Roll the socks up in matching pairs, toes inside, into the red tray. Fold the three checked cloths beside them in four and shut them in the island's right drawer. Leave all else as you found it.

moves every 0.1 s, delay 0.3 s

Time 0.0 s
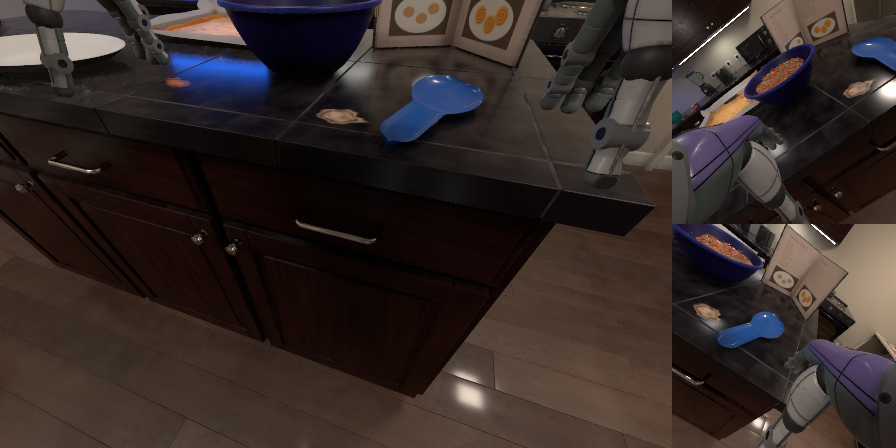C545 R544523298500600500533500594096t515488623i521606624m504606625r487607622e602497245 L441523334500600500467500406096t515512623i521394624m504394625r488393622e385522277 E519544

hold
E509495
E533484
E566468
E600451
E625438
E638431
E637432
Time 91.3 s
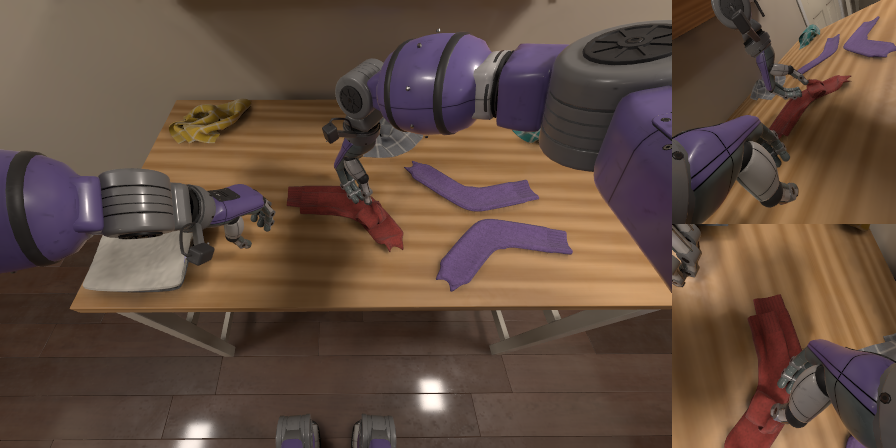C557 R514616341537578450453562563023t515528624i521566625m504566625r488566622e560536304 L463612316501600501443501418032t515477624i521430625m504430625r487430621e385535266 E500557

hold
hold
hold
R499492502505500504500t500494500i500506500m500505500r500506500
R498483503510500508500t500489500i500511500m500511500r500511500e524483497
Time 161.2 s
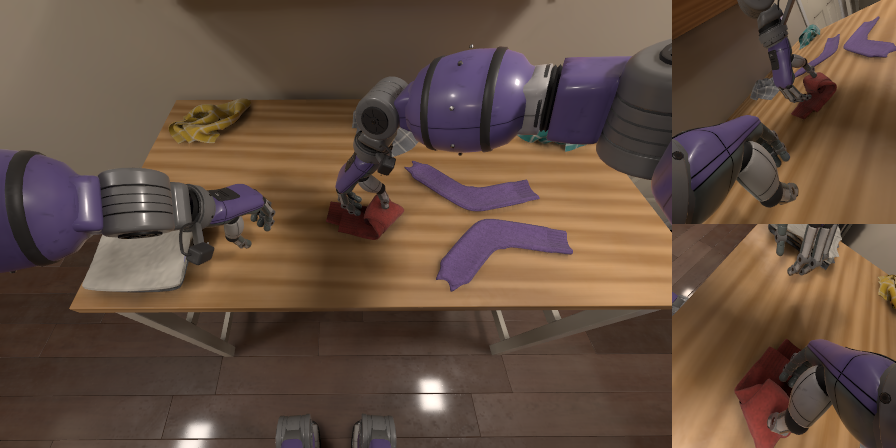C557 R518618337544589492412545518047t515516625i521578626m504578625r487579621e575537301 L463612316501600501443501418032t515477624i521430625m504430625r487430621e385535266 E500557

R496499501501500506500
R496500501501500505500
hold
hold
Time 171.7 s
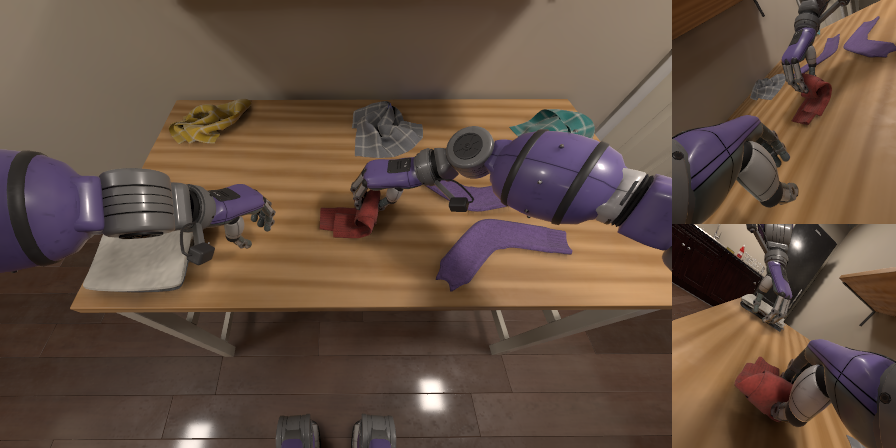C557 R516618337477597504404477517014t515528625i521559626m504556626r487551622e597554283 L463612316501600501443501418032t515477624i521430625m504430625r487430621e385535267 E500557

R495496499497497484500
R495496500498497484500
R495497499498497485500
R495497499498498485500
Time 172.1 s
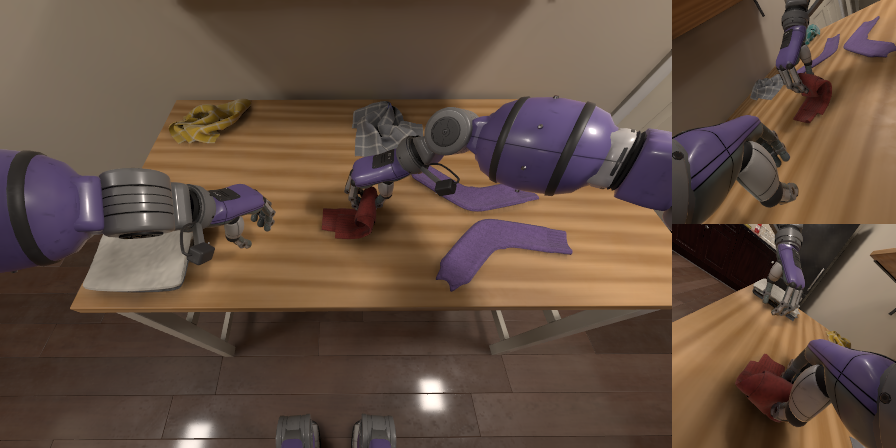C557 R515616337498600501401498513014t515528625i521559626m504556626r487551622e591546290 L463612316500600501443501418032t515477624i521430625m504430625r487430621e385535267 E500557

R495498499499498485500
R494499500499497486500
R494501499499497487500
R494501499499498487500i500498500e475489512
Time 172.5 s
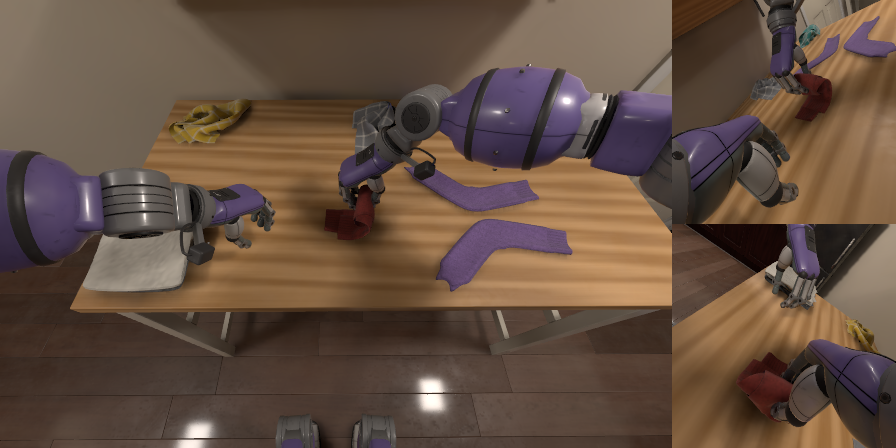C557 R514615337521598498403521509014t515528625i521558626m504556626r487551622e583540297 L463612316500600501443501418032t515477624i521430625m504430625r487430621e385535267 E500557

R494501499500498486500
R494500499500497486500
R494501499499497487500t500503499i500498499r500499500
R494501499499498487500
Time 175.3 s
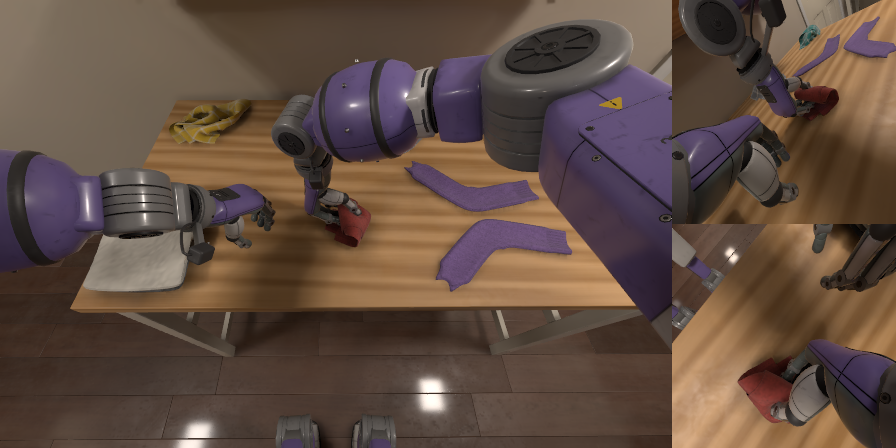C557 R507619332576565500435576501014t515528625i521558625m504556626r487550622e546537305 L463612316501600501443501418032t515477624i521430625m504430625r487430621e385535267 E500557

R500498500500500502500t500499500i500504501m500505500r500507501
R499497501500500506500t500492500i500514501m500513500r500517501
R497498501500500511500t500487500i500518500m500516500r500526500
R496499500500500515500t500488499i500515499m500517499r501519499
R496499499500500517500
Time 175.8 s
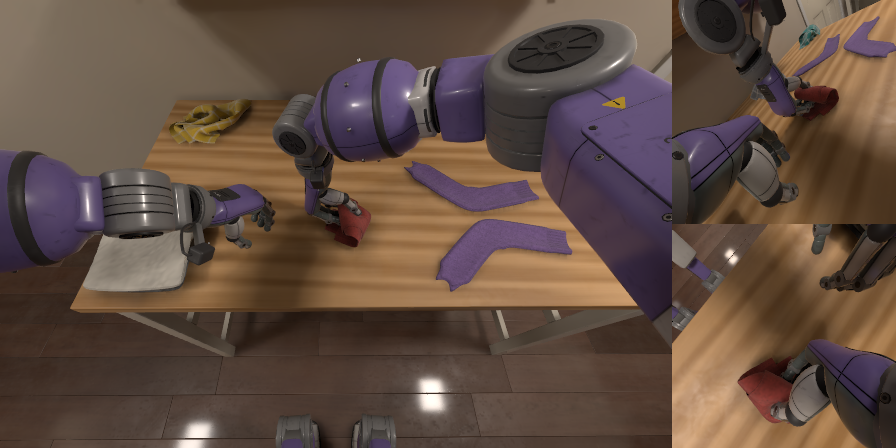C557 R507619332574567500433574501018t515527625i521561626m504559626r487554622e548537305 L463612316501600501443501418032t515477624i521430625m504430625r487430621e385535267 E500557

R496498500500500516500t500497500m500506500r500505499
R496499500500500513500
R495500500500500511500
R495500500500500510500e513501498
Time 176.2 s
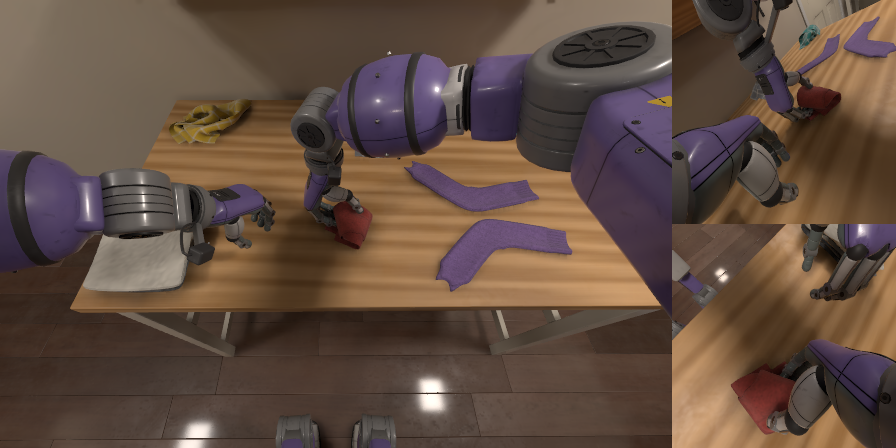C557 R505618332558581500419558501049t515515624i521578625m504578625r488577622e559537304 L463612316501600501443501418032t515477624i521430625m504430625r487430621e385535267 E500557

R495499500500500509500
R496499500500500508500
R495499500500500507500
R496500500500500505500
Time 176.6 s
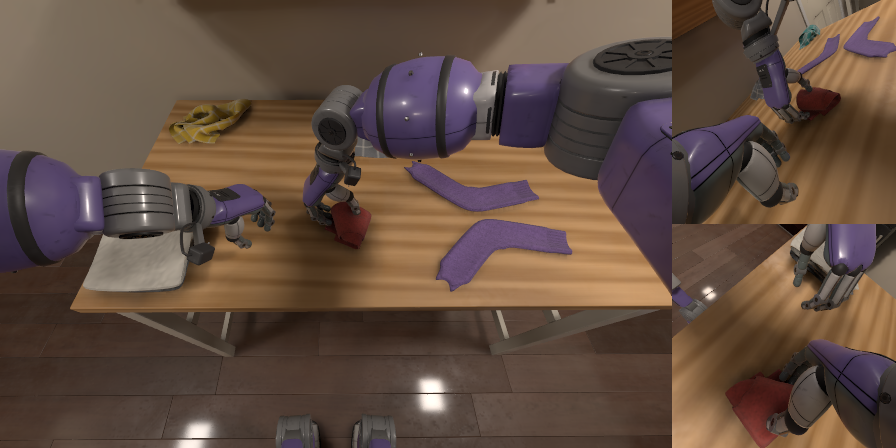C557 R502618332545589500411545501050t515514625i521579625m504579626r487579621e564538303 L463612316501600500443501418032t515477624i521430625m504430625r487430621e385535266 E500557

R497500500500500503500
hold
hold
hold
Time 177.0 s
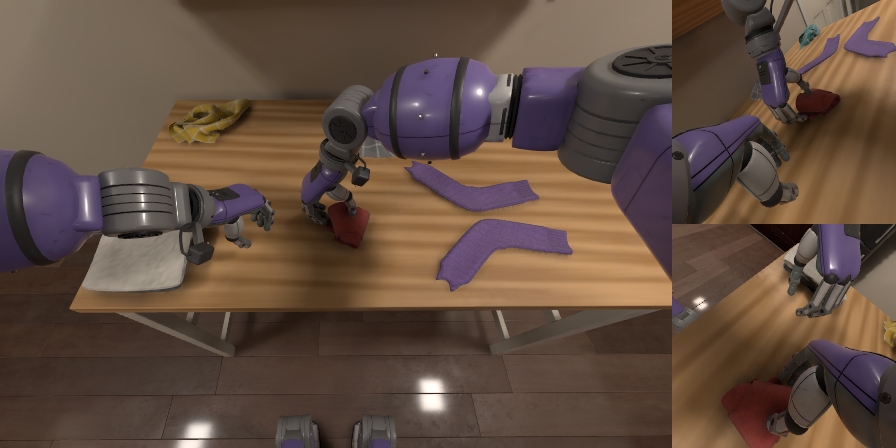C557 R500618332537593500407537501050t515514625i521579625m504579626r487579621e567539303 L463612316501600501443501418032t515477624i521430625m504430625r487430621e385535266 E500557

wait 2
R499499500500500504500
R497498500500500509500
R497498500500500511500
R497498500500500511500
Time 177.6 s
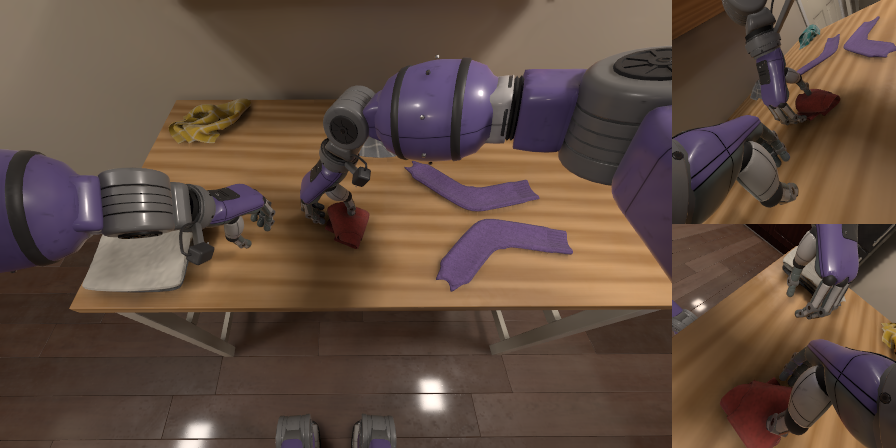C557 R500618332535594500406535501050t515514625i521579625m504579626r487579621e568540302 L463612316501600501443501418032t515477624i521430625m504430625r487430621e385535266 E500557

R496497500500500510500
R496497500500500510500
R496498499500500511500
R496498500500500512500
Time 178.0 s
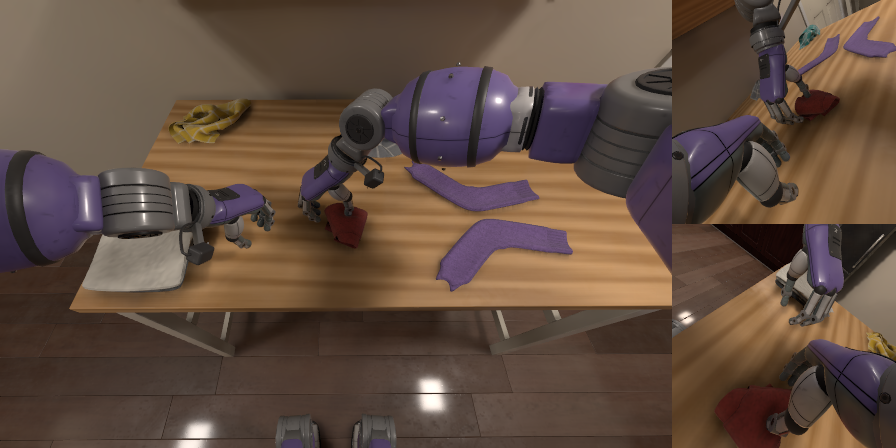C557 R498617332520598500402520501050t515514625i521579625m504579626r487579621e573543300 L463612316501600501443501418032t515477624i521430625m504430625r487430621e385535266 E500557

R495498500500500512500
R495498500500500511500
R495498500499500511500
R496498500500500510500
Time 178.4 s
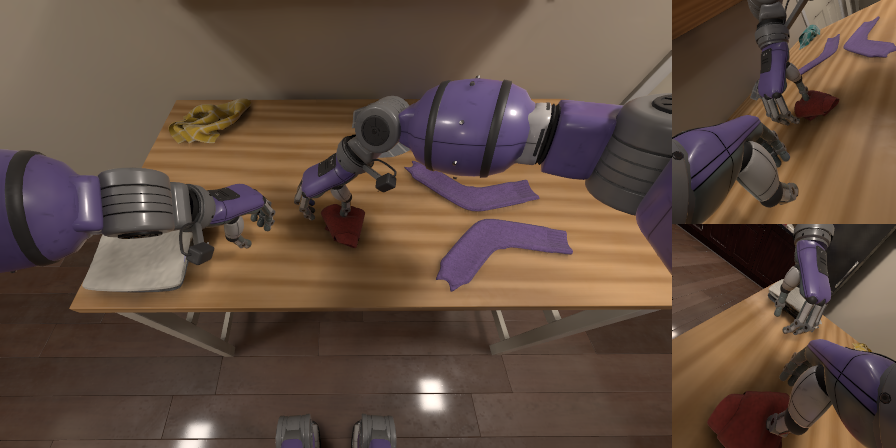C557 R495616332503600501400503500050t515514625i521579625m504579626r487579621e578547297 L463612316501600501443501418032t515477624i521430625m504430625r487430621e385535266 E500557

R497499500500500507500
hold
hold
hold
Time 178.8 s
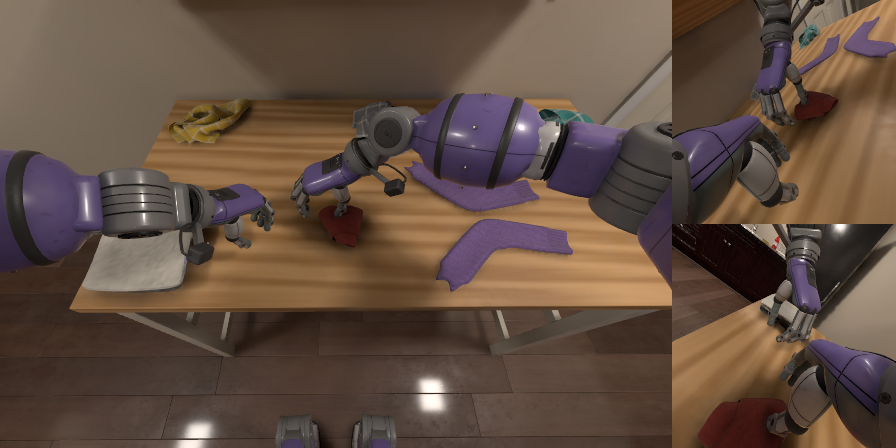C557 R493615332490599500401490500050t515514625i521579625m504579626r487579621e581552295 L463612316501600501443501418032t515477624i521430625m504430625r487430621e385535266 E500557

R500492500500500504500t500499500i500502500m500502500r500502500e504497499
R499484500500500508500t500493500i500508500m500507500r500508500
R499479500500500509500t500488500i500513500m500513500r500513500
R500481499500500509500t500489500i500511500m500511500r500511500
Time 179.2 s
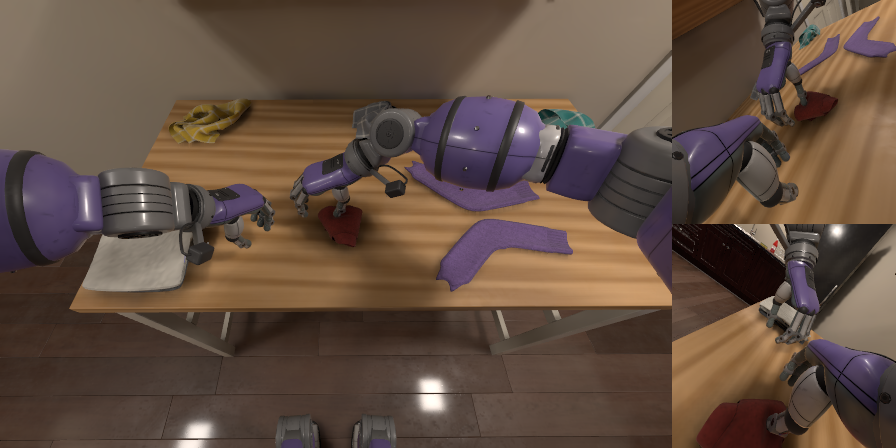C557 R493614331487599500401487500051t515513625i521579625m504580626r487580621e582552294 L463612316501600501443501418032t515477624i521430625m504430625r487430621e385535266 E500557

R510487500500500507500
R520493500500500506500
R526497500500500504500
R527498500500500504500
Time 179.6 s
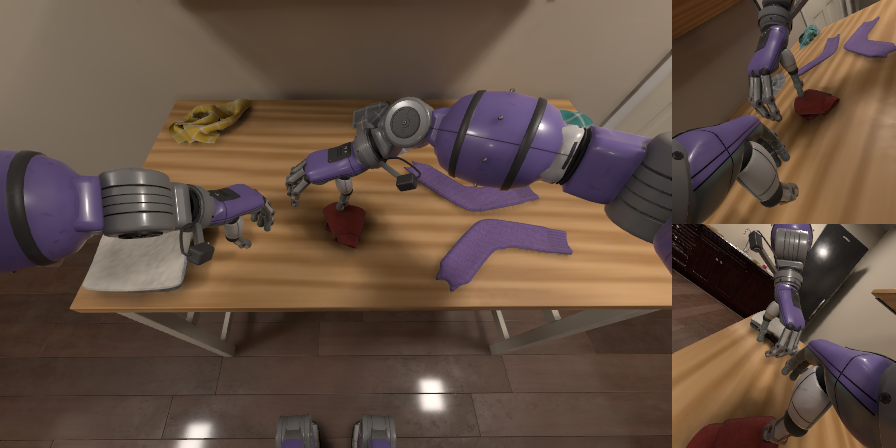C557 R493606332476597500403476500076t515501625i521592626m504593626r487593621e587552291 L463612316501600501443501418032t515477624i521430625m504430625r487430621e385535267 E500557

R527498500500500504500
R526498500500500504500e517500487
R527498500500500503500
R527498500499500503500
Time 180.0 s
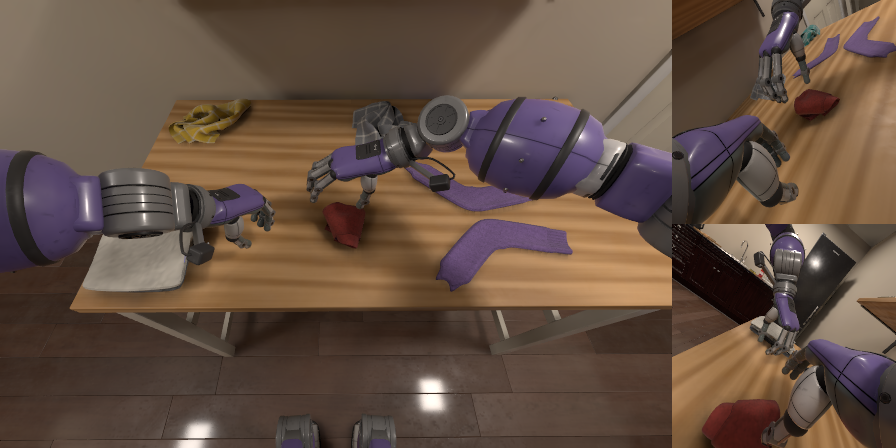C557 R504605332469595501405469500077t515500625i521593626m504593626r487593621e595554285 L463612316501600501443501418032t515477624i521430625m504430625r487430621e385535267 E500557

R527497500499500504500
R525498500500500504500
R516499499
hold
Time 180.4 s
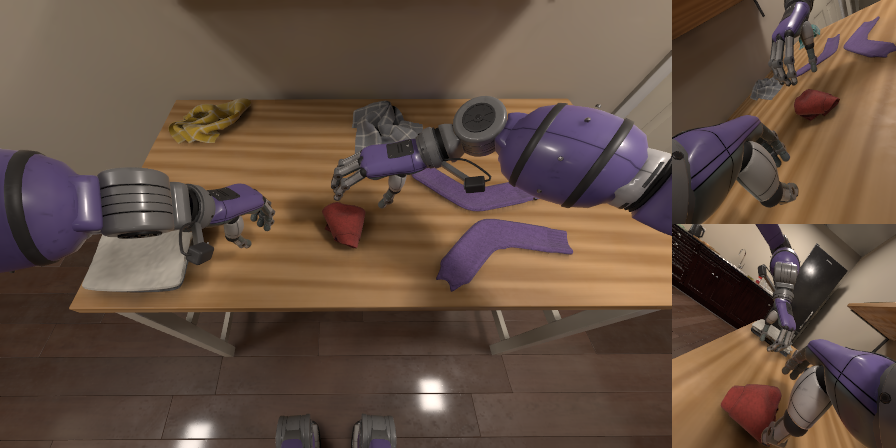C557 R515604331464593500407464501077t515500625i521593626m504593626r487593621e601554279 L463612316501600501443501418032t515477624i521430625m504430625r487430621e385535266 E500557

hold
hold
E499498
E487482
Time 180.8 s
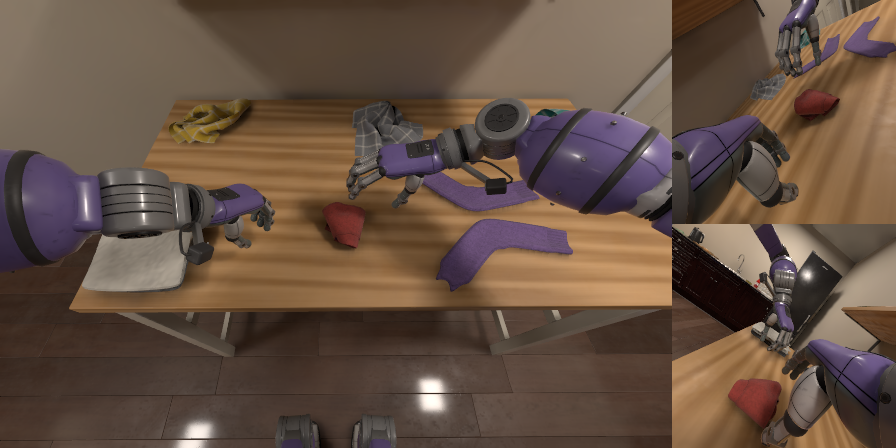C557 R519603331463593501407463500077t515500625i521593626m504593626r487593621e603555277 L463612316501600501443501418032t515477624i521430625m504430625r487430621e385535266 E500557

E467452
E443417
E425392
E420385
E429398
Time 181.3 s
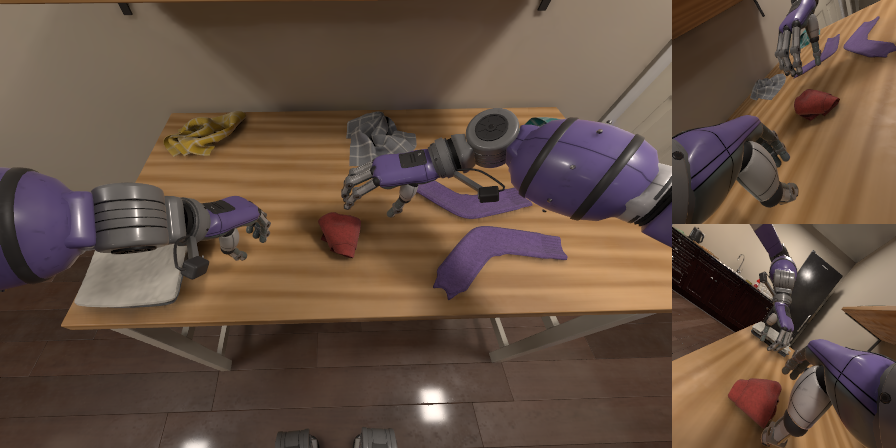C552 R512605331463593498407463494077t515500625i521593626m504593626r487593621e600556282 L457614312501600501449501414032t515477624i521430625m504430625r487430621e383537257 E496551

E451429
hold
hold
hold
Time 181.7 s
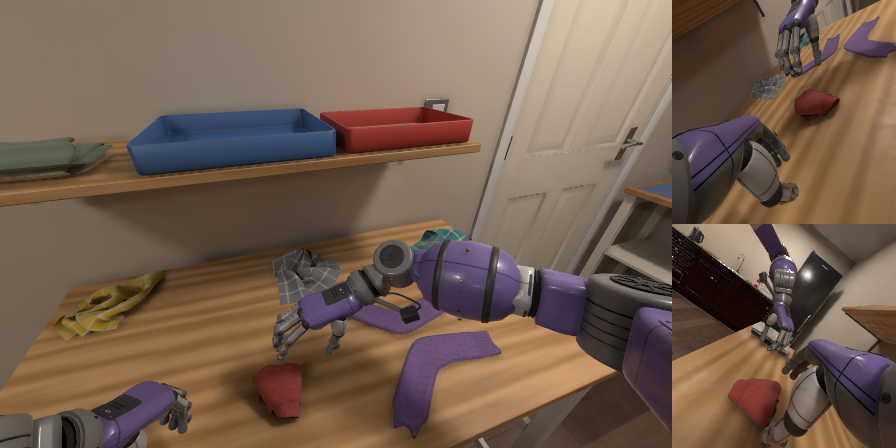C526 R481615326465593487414463466077t515500625i521593626m504593626r487593621e579566307 L434623291500600501478501403032t515477624i521430625m504430625r487430621e381547216 E478525

hold
hold
hold
hold
